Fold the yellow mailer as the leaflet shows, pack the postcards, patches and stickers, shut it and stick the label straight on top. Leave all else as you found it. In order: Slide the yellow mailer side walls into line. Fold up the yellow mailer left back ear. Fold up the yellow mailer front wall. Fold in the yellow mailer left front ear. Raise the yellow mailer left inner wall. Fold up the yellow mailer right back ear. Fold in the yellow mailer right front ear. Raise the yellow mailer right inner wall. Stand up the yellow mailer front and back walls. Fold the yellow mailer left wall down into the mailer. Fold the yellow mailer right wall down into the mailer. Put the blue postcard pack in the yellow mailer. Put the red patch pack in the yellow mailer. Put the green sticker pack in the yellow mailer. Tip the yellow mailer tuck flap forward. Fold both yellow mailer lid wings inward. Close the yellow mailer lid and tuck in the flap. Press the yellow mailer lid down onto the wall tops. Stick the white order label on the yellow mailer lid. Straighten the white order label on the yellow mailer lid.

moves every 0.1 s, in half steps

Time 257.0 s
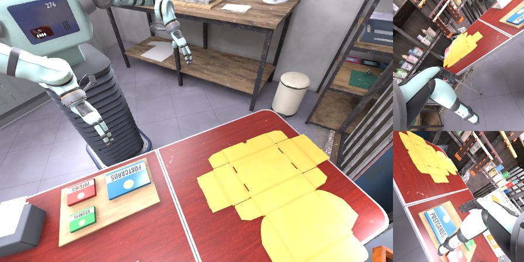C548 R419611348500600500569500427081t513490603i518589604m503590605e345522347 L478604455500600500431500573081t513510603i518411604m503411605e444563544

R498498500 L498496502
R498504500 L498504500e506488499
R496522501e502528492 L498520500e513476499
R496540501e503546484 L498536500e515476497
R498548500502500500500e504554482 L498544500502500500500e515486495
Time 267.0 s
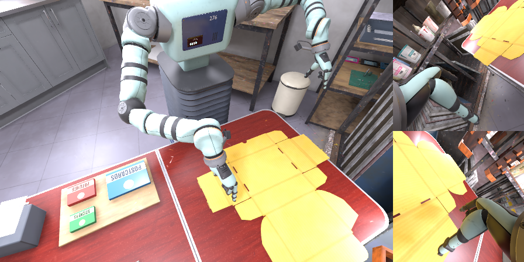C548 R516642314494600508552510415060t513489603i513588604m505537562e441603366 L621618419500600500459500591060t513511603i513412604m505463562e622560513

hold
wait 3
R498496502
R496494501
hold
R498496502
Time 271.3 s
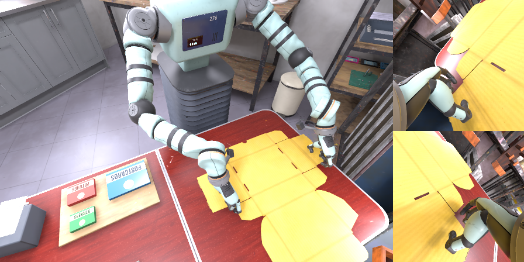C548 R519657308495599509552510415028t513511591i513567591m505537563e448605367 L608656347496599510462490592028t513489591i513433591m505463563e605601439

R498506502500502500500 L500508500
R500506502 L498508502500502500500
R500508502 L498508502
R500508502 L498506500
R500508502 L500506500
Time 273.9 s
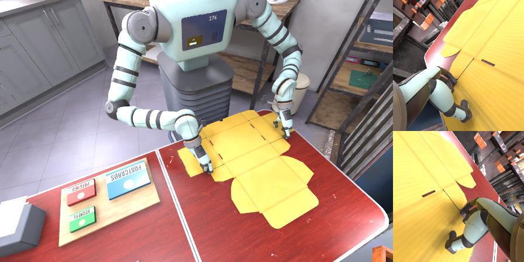C548 R499659344495600508554510417028t513511591i513568592m505537563e418616384 L585659384497599510470490595028t513489591i513432591m505463563e611610470

R500498500502500500500
hold
hold
R510478500500490500500 L504480491498512502500
R520464500498478498500e504478472 L510466480496524501500i500499500
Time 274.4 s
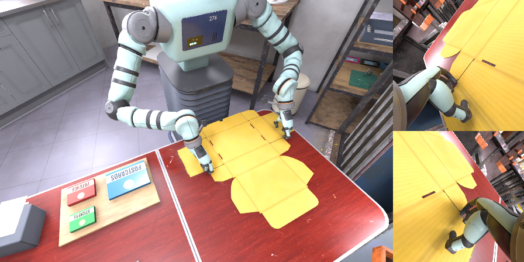C548 R500657343494599509557511418028t513511591i513568592m505537563e419615383 L585658383497599510474490596028t513489591i513433591m505463563e612609469

R530472504498470498500 L512474474493530503500
R537486510498466498500 L506488473493534503500
R538492512499466496500 L504496472493534503500
R538492514499466496500 L504496472493536503500
R538492512499466496500 L503496474491536502500
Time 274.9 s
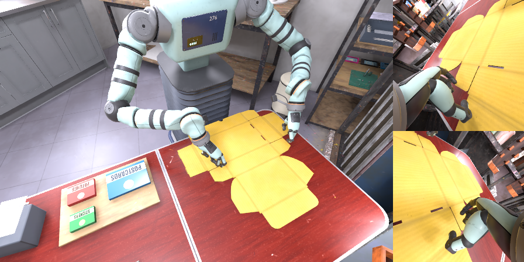C548 R510654346494600505579508440028t513511591i513568592m505537563e422611377 L588655375497600505506495600028t513489591i513432591m505463563e616603465

R538494512499464496500 L503496474491534502500
R538492512499464496500 L503496474493536503500
R538492512499466496500 L503498474493536503500
R540494515498466498500 L504496472493536503500
R538492514498466498500 L504496472493536503500
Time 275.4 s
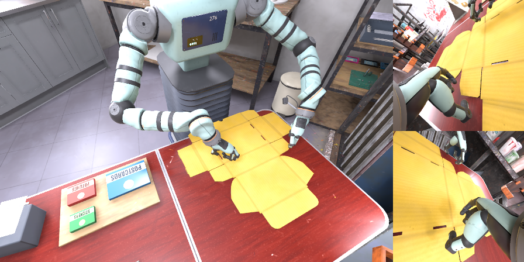C548 R521653349496600502595505469028t513511591i513568592m505537563e429609372 L589655367496600499539502592028t513489591i513432591m505463563e617599458

R538492512499466496500 L503496474491536502500
R538492512499466496500 L503496474491536502500
R538494514499466496500 L505496475493536503500
R538492512499466496500 L504496472493536503500
R538492512498464498500 L502498472491536502500
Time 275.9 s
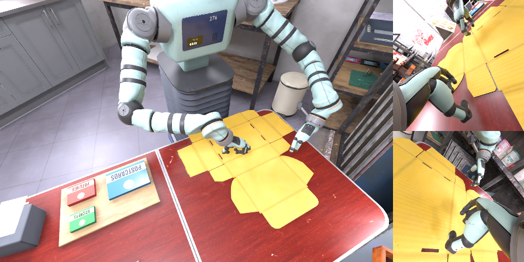C548 R532651352499600500600501502028t513511591i513568592m505537563e439607368 L591655359492600495567510573028t513489591i513432591m505463563e612600448

R534492513498466498500 L501498476492532500500
R521494509500480498500 L501496486496520499500
hold
hold
hold
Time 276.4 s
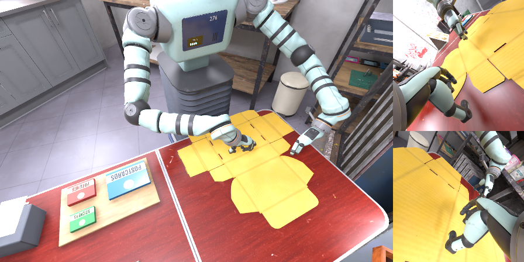C548 R537651354500600500598500518028t513511591i513568592m505537563e444605367 L591655355490599493578512561028t513489591i513432591m505463563e608600442

hold
hold
B496500500
B484499500
B472498500
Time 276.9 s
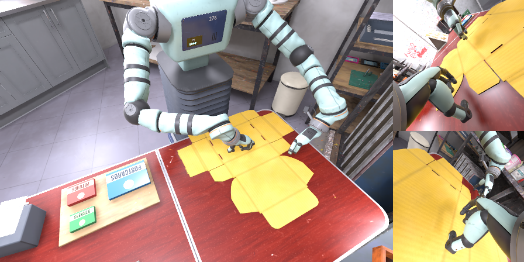C548 R535652357499600501598500518028t513511591i513568592m505537563e443606370 L590656358490599493578512562028t513489591i513432591m505463563e607600445

L494488511498500500500 B468498500
B474498500
L500498498
hold
hold
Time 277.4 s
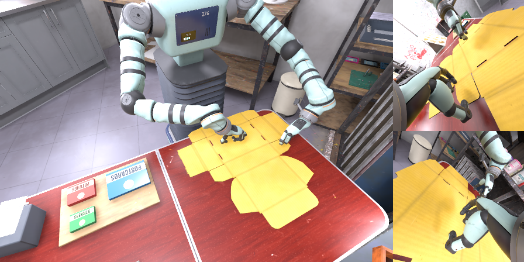C548 R531651365500600500598500518028t513511591i513568592m505537563e438606379 L585655366490599493578512561028t513489591i513432591m505463563e602600452

hold
hold
hold
hold
hold
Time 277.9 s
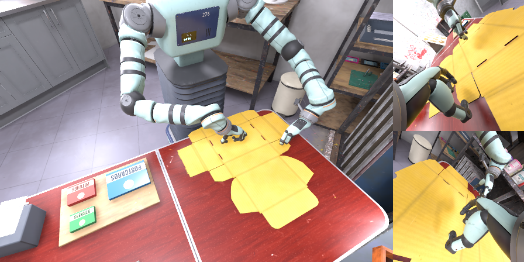C548 R530651366500600500598500518028t513511591i513568592m505537563e438606379 L585654367490599492578512561028t513489591i513432591m505463563e602600453

hold
hold
R501518504
R503540505 L499496504
R503540503 L501496504
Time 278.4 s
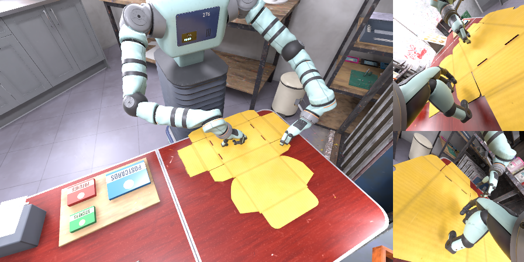C548 R531657366500600500598500518028t513511591i513568592m505537563e439607380 L585655367490599493578512561028t513489591i513432591m505463563e602600453

R502528500
R500522500 L502496502
R498520502
L500498502
R498520502
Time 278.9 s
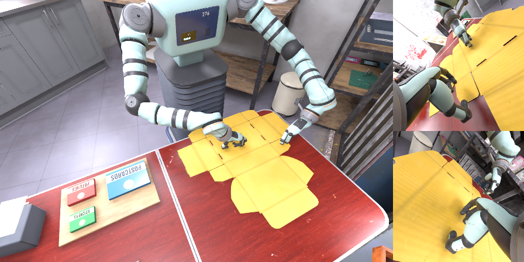C548 R532659366500600500598500517028t513512590i513568591m505537563e440609381 L586654367490599492578512561028t513489591i513432591m505463563e602599453

R498520502t500499500
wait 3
Rt501498501i500500502
L500498498
hold
hold
L500508498
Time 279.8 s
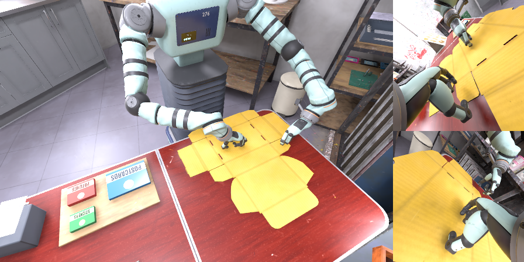C548 R532659366500600500598500517028t513511591i513567591m505537563e441609381 L586655367490599493578512561028t513489591i513432591m505463563e602600453

Rt500499500i499501502 L498518498
L498522498
Ri499502502 L498520498
L493510496
L489502496t499500500
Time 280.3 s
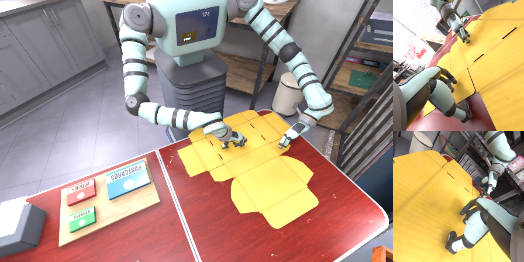C548 R532659366500600500598500517028t513511590i513567591m505537563e441609381 L585659366490599492578512561028t513489591i513432591m505463563e600601451

L487502495
L487502495498500502500
Ri499503503 L491496496489500514500
Rt501499501 L494492499482500527500
L496490499477500530500t501498499
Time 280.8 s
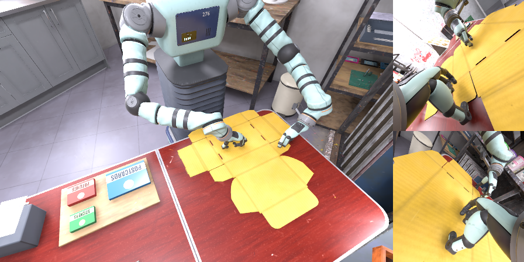C548 R532659366500600500598500517028t513511590i513566591m505537563e441609381 L584658366481597485576524560031t511491591i513432591m505463563e599604453

L496488499477500532500
Ri499504502 L498486500477500532500t502497499
L496484499477500532500t502496498
Ri499505502 L494480499478500528500t502496498
Rt500499500 L492474498480500524500t502495498
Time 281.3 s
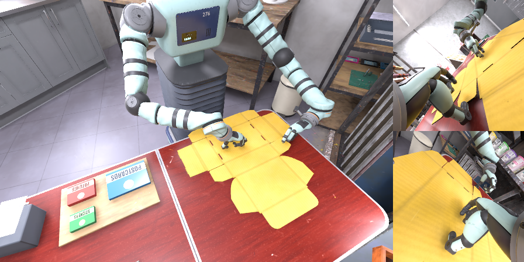C548 R532659366500600500598500517028t513511591i513566591m505537563e440609381 L584654366459585467567553552031t512491591i513432591m505463563e595609455

L483466494486498519500
L472458490491496514500t503496499
Ri499506502 L459456483491490512500
Rt501500500 L446462476491484514500t504499500
L431478471486478517500t504502500e471538522
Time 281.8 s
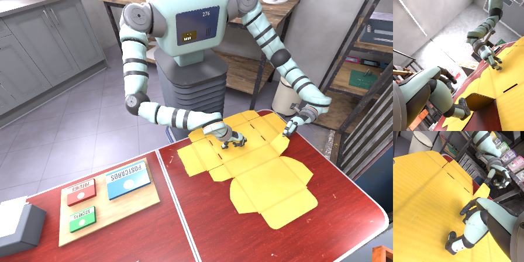C548 R532659366500600500598500517029t513511590i513567591m505537563e440609381 L578642363450573454554568549023t512484589i513432591m505463563e594613460

L423496467482476519500t504504501
Ri499506502 L429514468482474519500t501505501
L440528473485476513500t500504501
L453538480495482503500t499503501
Ri499505503 L468536487507490495500t499503500
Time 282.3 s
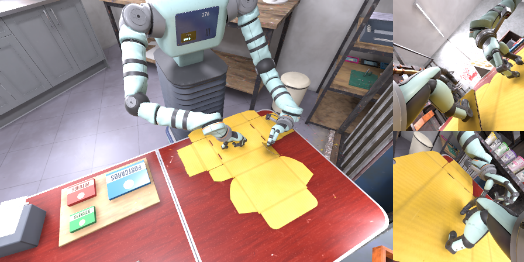C548 R531659366500600500598500518028t513511590i513568591m505537563e440609381 L561645355453560436536580548028t515489590i513432591m505463563e579624462

L485522493507496495500t499502500
Rt501499501 L498500498502498498500t499501500
L516460510505498497500
L526428520507498495500
L516436528517496489500t499499500
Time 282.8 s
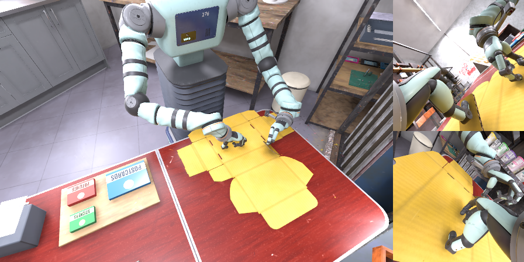C548 R531659366500600500598500518028t513511591i513568591m505537563e440609381 L562641356458567438538574555030t513490591i513432591m505463563e585622466

L499460533526494485500e601434524
Ri499506503 L489476532530492484500t500499500e605408506
L487484534530492482500e588402492
Rt500499501 L486486538530492482500e555430493
L483486539530488484500e518478504
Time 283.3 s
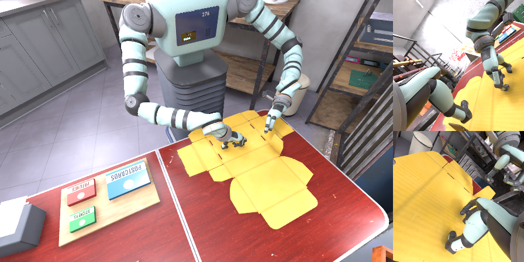C548 R531659366500600500598500518028t513511591i513568591m505537563e440609381 L559635366475587457543550575029t513489591i513432591m505463563e608602469

L479488541526482485500
Rt500498500 L477492542521474488500
L474498544514468493500
L470500543507464495500
L470504543502464498500
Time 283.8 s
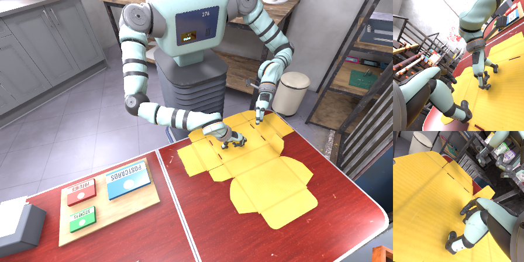C548 R532659366501600500598500518028t513511590i513567591m505537563e440609381 L553634378492594468525533591029t513489591i513432591m505463563e601612474

L468506542500462500500
L468508542498462500500
L469508540498464500500
L467508540498464500500
L466508542498462500500
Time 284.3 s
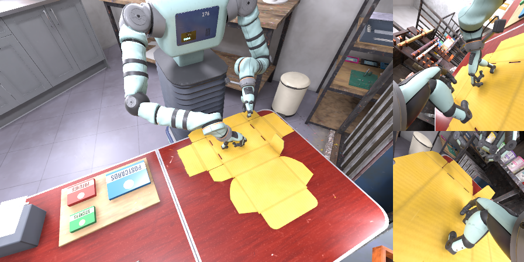C548 R532659366501600500598499517028t513511590i513567591m505537563e440609381 L545635389504593465492536593029t513489591i513432591m505463563e580629484

Ri499507502 L466512544498462500500
L466518544498464500500e414528539
L465534550498466500500e429518546
Rt501499501i499507503 L466550554500470500500e443510555
L473564547500482500500
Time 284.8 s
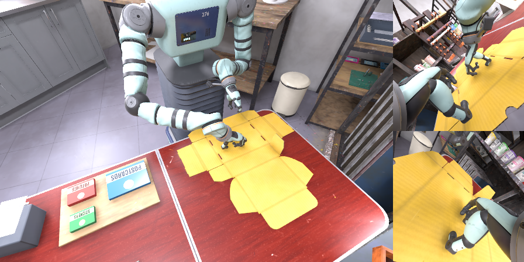C548 R532659366500600500598500517028t513511590i513567591m505537563e440609381 L535642402515593466462538585029t513489591i513432591m505463563e559636496

Ri499508503 L482570537
L491546521
hold
L500502500
Rt500498500
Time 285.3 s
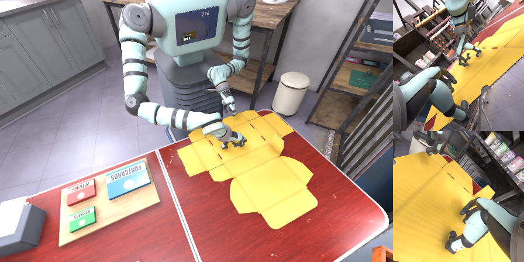C548 R531659366501600500598499518028t513511591i513568591m505537563e440609381 L532652407516593466460538584029t513489591i513432591m505463563e558635502

hold
hold
Rt501498500
hold
L502500498
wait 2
L502498500
hold
L502502500
Rt501498501 L502516498
L503530497
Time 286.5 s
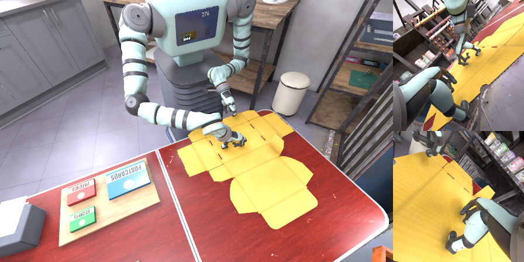C548 R532659366501600500598499518028t513511590i513568591m505537563e440609381 L533653407516593466460538584029t513489591i513432591m505463563e559635502

L503534497500502500500e517498496
Ri499508502 L505532497
L506520489
L508506481
L509500477
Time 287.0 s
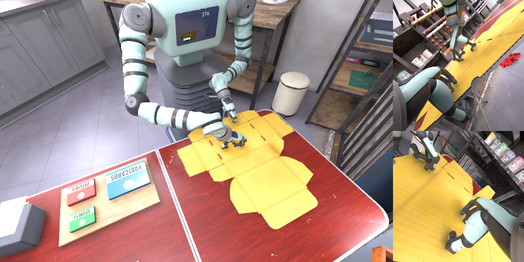C548 R532659366500600500598500518029t513511591i513568591m505537563e440609381 L534661405516593466461538584029t513489591i513432591m505463563e561635500

L511494478
L509482486
Rt500498500 L504466491
L507454485e497502483
L511448476e500502473
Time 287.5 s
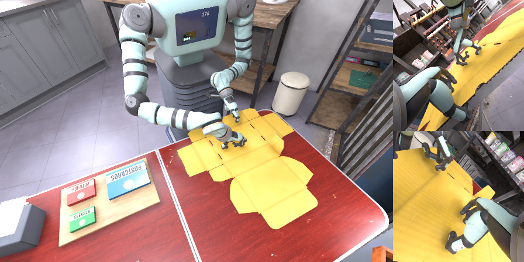C548 R532659366500600500598500518028t513511590i513568591m505537563e440609381 L536655401516593466461538584031t513491592i513432591m505463563e561635497

L516446465t500498499e496502462
L520450453t500497498e496500454
Ri499507503 L525464442e501498447
Rt501497501 L528480436t499496498e506496444
Ri499506503 L528498436e513494448
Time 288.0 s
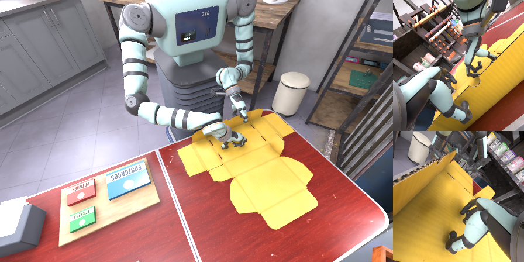C548 R532659366501600500598499517029t512511590i513568591m505537563e440609381 L542645388516593466461538584030t513490591i513432591m505463563e562635484

L521510449
L499502504
Rt501497500 L477492560500502502500
L481504578502510500500e514502566
L498520567504520501500t500501500e551490560
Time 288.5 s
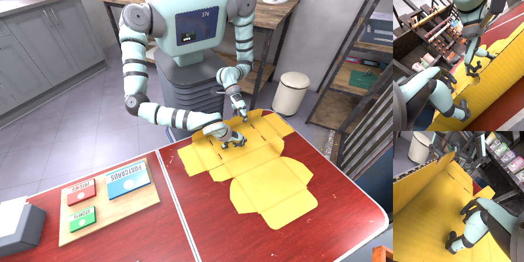C548 R532659366501600500598499518029t513511590i513568591m505537563e441609381 L541646393515593466464537586026t512487590i513432591m505463563e563635489

L519520547506528501500e580476546
L534512532506534501500t501502501e600462530
L540506523506536499500e608450519
L541506521508538500500
L541508521508538502500t500501500
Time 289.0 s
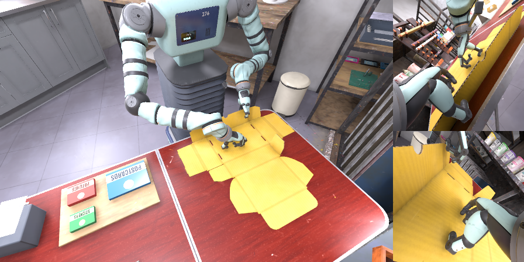C548 R532659366501600500598499518029t513511590i513568591m505537563e441609381 L547649402506594467489533594028t513488591i513432591m505463563e589624498

L540508523508538502500
L540506523508538502500
L539504517508538502500
L542496497506538501500
Rt501498501 L541486472504538501500
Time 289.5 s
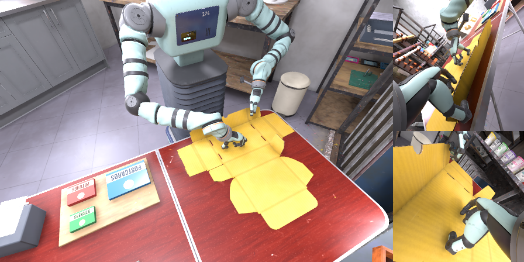C548 R532659366501600500598499517029t513511590i513568591m505537563e440609381 L558651407494596474526527593029t513489591i513432591m505463563e611601497

L530482447502536500500
L511482431502534500500
L485484427502532500500
L460488436500534500500
L442490457500534500500t499499500
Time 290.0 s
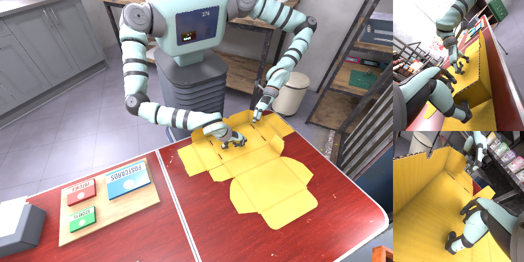C548 R532659366500600500598500517029t513511591i513568591m505537563e441609381 L557647391486597478555526580029t513490591i513432591m505463563e618583472

Rt500499500 L431492477500532500500
L436490494502526500500
L451484502502520500500
L478460495500512500500e496442460
L504442489e502424472
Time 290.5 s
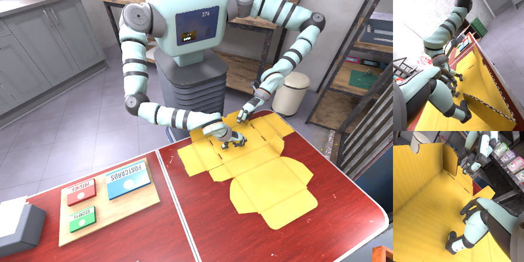C548 R532659366501600500598499517029t513511590i513568591m505537563e440609381 L544644388482597482570526566029t512489591i513432591m505463563e615573455

L508458490e503446486
Le499480494
Le499496496
L500498500e500498498
Le500502500
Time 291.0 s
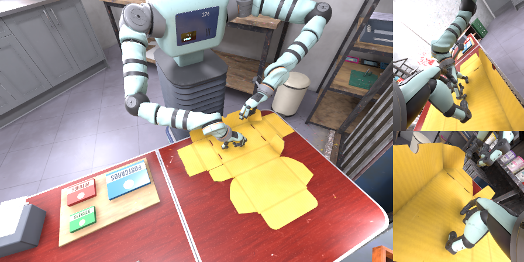C548 R532659366501600500598499517029t513511590i513568591m505537563e440609381 L545637386482597482571526566028t512489591i513432591m505463563e616566454

hold
L500500500
Rt501499501 L504500501502502500500
L519498506502506498500
L537494510503508497500
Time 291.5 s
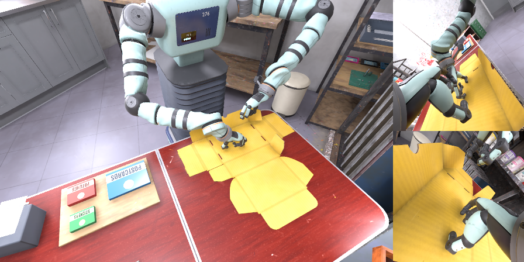C548 R532659366501600500598499517029t513511591i513568591m505537563e440609381 L547637387481597483572525564028t512489591i513432591m505463563e615561452

L553492509503506497500
Ri500506502 L569488511503506495500
L582486518506510491500e470420485
Rt500499501 L591486522508512491500e489448506
Ri499505502 L593490522508512491500e496466511
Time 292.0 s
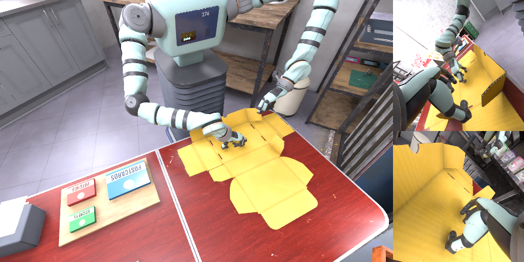C548 R532659366501600500598499518029t513511591i513569591m505537563e440609381 L564634391485598486577520560028t512489591i513432591m505463563e608535446

Rt499498501 L590502521508512491500e503488513
L584520518508510491500e512512513
Rt499498501 L573546514505508495500e522544513
Rt498498501i499504503 L556568508503504497500e525570509
L540578504e521582507
